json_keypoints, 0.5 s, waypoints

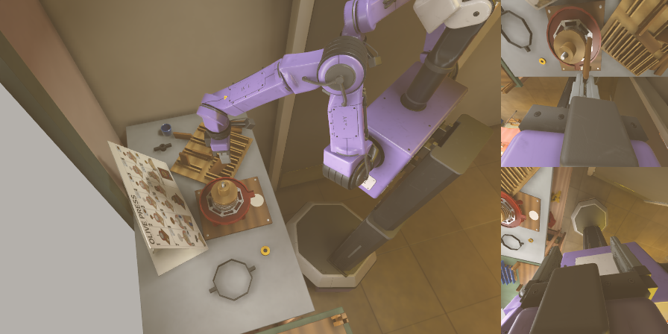R 259 40 432, 0 0 -100, 0 -100 0, 94. L 376 402 270, -12 -2 -99, 71 -70 -7, 8. Base. Camera -37 732 1085, 35 -38 -86, -71 -70 2
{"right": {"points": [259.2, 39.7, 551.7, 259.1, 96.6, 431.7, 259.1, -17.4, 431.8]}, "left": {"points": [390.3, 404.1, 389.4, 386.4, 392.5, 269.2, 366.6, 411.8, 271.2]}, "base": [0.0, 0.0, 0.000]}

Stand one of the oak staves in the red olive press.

{"right": {"points": [259.5, 40.1, 551.8, 259.5, 97.0, 431.8, 259.4, -17.0, 431.8]}, "left": {"points": [380.0, 362.8, 367.1, 337.7, 359.0, 254.4, 333.9, 378.7, 257.0]}}
